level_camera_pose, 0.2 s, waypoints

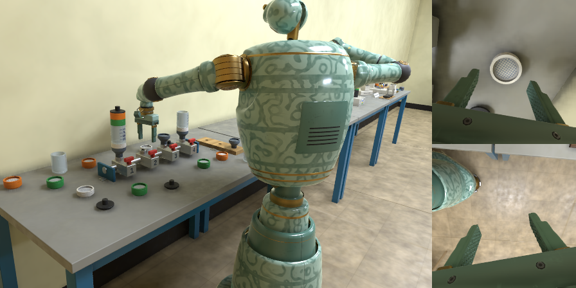R 549 224 1601, 0 100 0, 35 0 94, 73. L -304 477 1541, 1 100 -1, -85 2 52, 73. Base. Camera 542, 2 30 95, 100 -5 0
R637556650500600500535500594073 L424619635501600499415502552073 B500500500

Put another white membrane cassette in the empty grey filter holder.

L424623635501600500415501552073
